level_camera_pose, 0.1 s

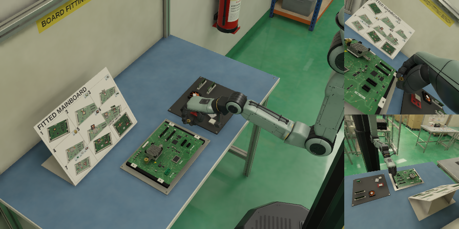R 83 1301 1220, -28 95 14, -83 -31 46, 7, tips 20 43 148, 31 67 150, 8 70 149, -14 52 68. Camera 1387, 0 72 70, 100 -1 0
R521825555472595514417469546007t500500500i500500500m500500500r500500500

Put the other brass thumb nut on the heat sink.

R510825546473596510416471546000t501512496i498493498m500495498
